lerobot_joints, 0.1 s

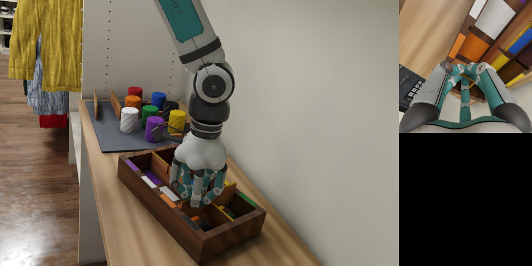R joints 21 49 96 -2 34 -19, 580 -204 81, 1 -2 -100, 100 -1 1, 7, tips 0 -11 145, 7 -3 143, 8 7 144, -8 10 145, -13 -2 145. Torso joints 824. Base. Camera 358 -755 503, 32 85 -42, 95 -28 16
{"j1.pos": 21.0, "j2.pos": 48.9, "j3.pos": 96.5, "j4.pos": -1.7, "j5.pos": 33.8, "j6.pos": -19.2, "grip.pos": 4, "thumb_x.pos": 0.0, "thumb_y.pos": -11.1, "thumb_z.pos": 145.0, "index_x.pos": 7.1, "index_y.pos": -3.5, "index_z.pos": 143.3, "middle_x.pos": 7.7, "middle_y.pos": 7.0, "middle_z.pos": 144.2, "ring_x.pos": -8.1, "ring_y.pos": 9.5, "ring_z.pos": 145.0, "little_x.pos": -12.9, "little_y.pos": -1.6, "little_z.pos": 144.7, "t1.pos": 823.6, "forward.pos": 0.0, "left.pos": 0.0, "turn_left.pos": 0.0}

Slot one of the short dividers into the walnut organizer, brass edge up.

{"j1.pos": 21.1, "j2.pos": 49.6, "j3.pos": 96.2, "j4.pos": -1.7, "j5.pos": 33.3, "j6.pos": -19.2, "grip.pos": 0, "thumb_x.pos": 0.0, "thumb_y.pos": 1.0, "thumb_z.pos": 137.4, "index_x.pos": -7.3, "index_y.pos": 2.2, "index_z.pos": 133.0, "middle_x.pos": -4.2, "middle_y.pos": -5.9, "middle_z.pos": 132.7, "ring_x.pos": 3.9, "ring_y.pos": -4.9, "ring_z.pos": 132.8, "little_x.pos": 4.9, "little_y.pos": 1.3, "little_z.pos": 133.9, "t1.pos": 823.6, "forward.pos": -0.2, "left.pos": -0.2, "turn_left.pos": 0.0}
